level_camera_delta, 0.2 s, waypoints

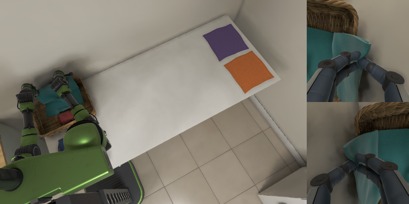R -678 1381 717, -14 93 33, 37 36 -86, 0, tips 0 -11 145, 12 3 146, -12 3 146. L -873 1380 624, -16 94 32, -43 -35 83, 0, tips 0 10 145, 12 -3 146, -12 -4 146. Base. Camera 1560, -3 93 36, 100 3 0

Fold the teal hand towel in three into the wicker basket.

R500514503498500500500t500531481i500476486m500476486 L498515502499500499500t500468480i500524487m500524486
